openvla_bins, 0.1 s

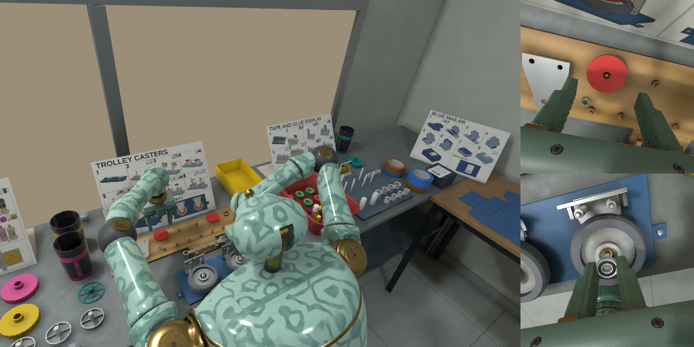R -66 262 1056, -10 81 58, 83 -25 49, 20. L -370 188 1140, -10 82 56, 83 -24 50, 63. Base. Camera 926, 10 -81 -58

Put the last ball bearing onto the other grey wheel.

128 128 128 128 128 128 0 128 128 128 128 128 128 146 128 128 128
